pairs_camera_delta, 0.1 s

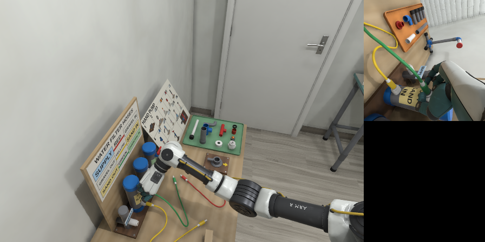R -156 295 933, -55 53 65, -23 65 -72, 10, tips 18 29 107, 18 63 108, 7 45 62, -10 43 56, -22 42 51. Base. Camera 1001, -1 -74 -67

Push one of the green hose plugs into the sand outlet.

position x=+0 y=+0 z=+0 grip=+7 thumb thumb_x=-1 thumb_y=-4 thumb_z=+0 index index_x=-1 index_y=+5 index_z=+0 middle middle_x=+0 middle_y=-1 middle_z=+8 ring ring_x=+0 ring_y=-2 ring_z=+4 little little_x=+0 little_y=-1 little_z=+4 | base forward=+0 left=+0 turn_left=+0.0
